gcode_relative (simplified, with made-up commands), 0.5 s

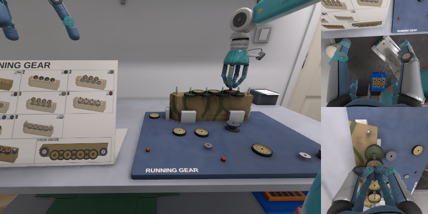R 334 -623 973, 0 1 -100, -5 100 1, 6, tips 0 -10 123, 10 0 123, 0 10 124, -9 0 123. L 415 -52 1112, 0 0 -100, 0 -100 0, 126, tips 0 73 123, 73 0 123, 0 -73 123, -73 0 123. Base. Head -43 21. Camera 145 -63 1077, 68 -64 -36, -68 -73 0

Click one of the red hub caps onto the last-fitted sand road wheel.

T1 G91 G1 X0.0 Y1.1 Z-5.4 A0.0 B0.0 C0.0 S0.0
T1 M100 (thumb) 0.0 5.5 -2.0
T1 M100 (index) -8.3 0.0 -2.8
T1 M100 (middle) 0.0 -8.3 -3.3
T1 M100 (ring) 8.2 0.0 -2.7
